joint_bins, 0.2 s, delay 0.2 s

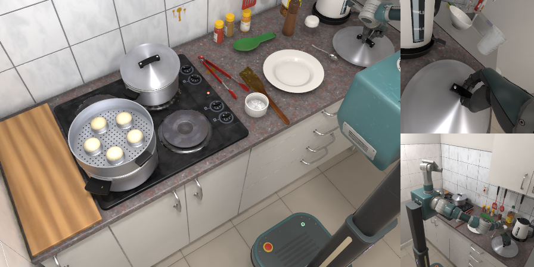R joints 54 67 -82 70 44 -67 106, 495 -583 25, 0 0 -100, 8 -100 0, 15, tips 15 31 124, 24 61 125, 7 62 125, -10 40 63, -21 39 56. Torso joints 884. Base. Camera -180 676 1084, 49 -30 -82, -53 -85 -1

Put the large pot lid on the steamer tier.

128 129 128 129 128 127 128 2 128 128 128 128 128 128 128 128 128 128 128 127 128 128 128 128 128 128 128
